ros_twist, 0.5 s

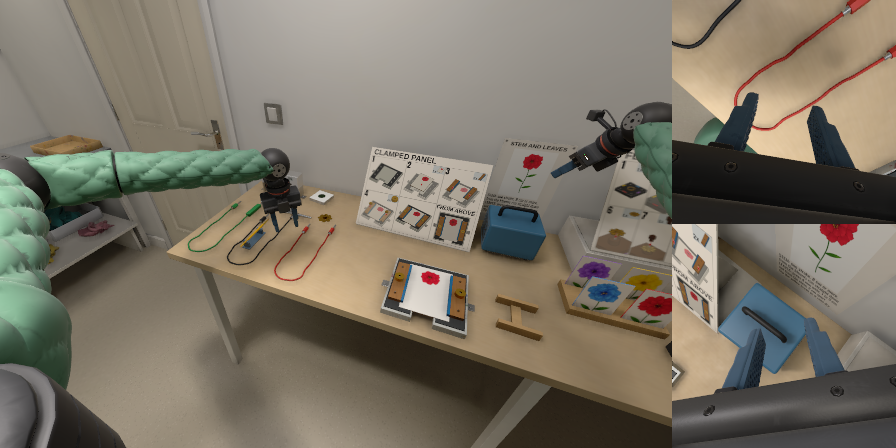R 1096 -228 308, 47 38 -80, 77 -62 16, 40. L 737 492 133, 7 -3 -100, 70 -71 7, 51. Base. Head 25 35. Camera 145 41 658, 74 35 -58, 42 -91 0

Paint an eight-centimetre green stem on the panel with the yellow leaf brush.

right_twist: {linear: {x: 0.001, y: 0.000, z: -0.001}, angular: {x: 0.00, y: 0.00, z: 0.00}}
right_gripper: {position: 0.040}
left_twist: {linear: {x: -0.045, y: 0.112, z: -0.005}, angular: {x: -0.19, y: -0.07, z: 1.67}}
left_gripper: {position: 0.051}
cmd_vel: {linear: {x: 0.000, y: 0.000}, angular: {z: 0.000}}
head: {pan: 0.00, tilt: 0.00}
